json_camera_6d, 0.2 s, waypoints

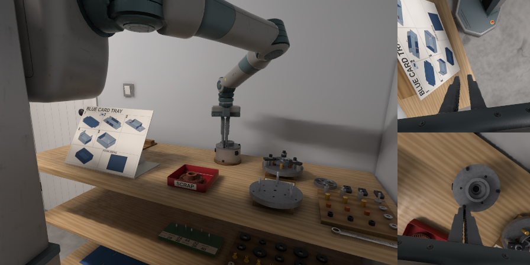R 122 39 1081, -1 98 22, 100 1 -2, 4. L -611 -196 960, -1 98 21, -59 17 -79, 19. Base. Camera 390, 1 -98 -21
{"right": {"position": [0.122, 0.039, 1.081], "rotation": [0.019, -0.215, 0.976, 1.000, 0.014, -0.017], "gripper": 0.004}, "left": {"position": [-0.611, -0.196, 0.960], "rotation": [0.806, 0.136, -0.577, -0.592, 0.167, -0.788], "gripper": 0.019}, "base": [0.000, 0.000, 0.000]}

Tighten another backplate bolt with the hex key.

{"right": {"position": [0.120, 0.039, 1.081], "rotation": [0.158, -0.210, 0.965, 0.987, 0.043, -0.153], "gripper": 0.000}, "left": {"position": [-0.611, -0.196, 0.960], "rotation": [0.804, 0.136, -0.579, -0.595, 0.169, -0.786], "gripper": 0.019}, "base": [0.000, 0.000, 0.001]}
